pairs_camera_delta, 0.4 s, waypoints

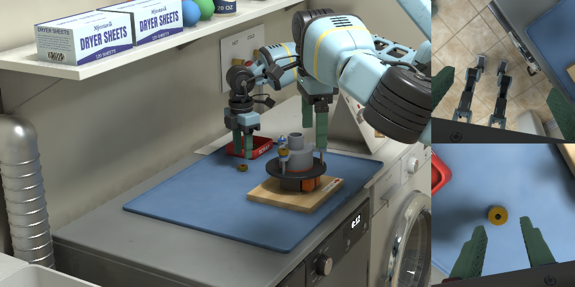R 76 23 2000, 5 94 34, 52 27 -81, 40. L 196 -24 1427, 5 94 35, -10 -35 93, 110. Base. Camera 794, -5 -94 -35

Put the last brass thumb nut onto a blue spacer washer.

R: position x=-4 y=+4 z=+8 rotation rx=+0.0 ry=-7.8 rz=-2.8 | L: position x=+0 y=+0 z=+0 | base forward=+0 left=+0 turn_left=+0.0
